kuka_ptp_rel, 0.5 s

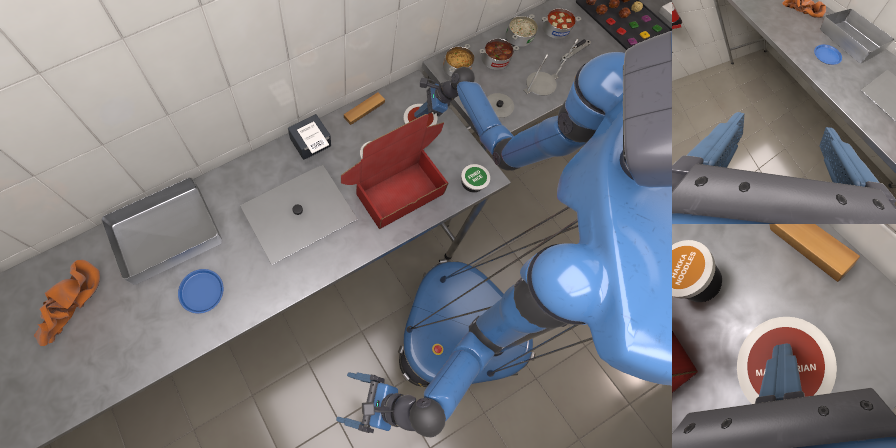R joints 50 13 79 29 -82 107, 469 -507 72, 48 18 -86, 37 -93 1, 0. L joints 67 -4 130 42 -94 135, 362 504 280, 76 8 -64, 11 -99 0, 94. Torso joints 829. Base. Camera 348 552 1496, 16 -35 -92, -93 -36 -2

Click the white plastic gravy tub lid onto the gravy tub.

R: PTP_REL {A1 1.98, A2 -4.46, A3 7.28, A4 0.12, A5 -3.30, A6 -0.46}
R: GRIP(0.2)
L: PTP_REL {A1 0.53, A2 0.08, A3 -0.34, A4 0.39, A5 -0.08, A6 -0.39}
SET_base({forward 0.4, left -0.2, turn_left 0.01})
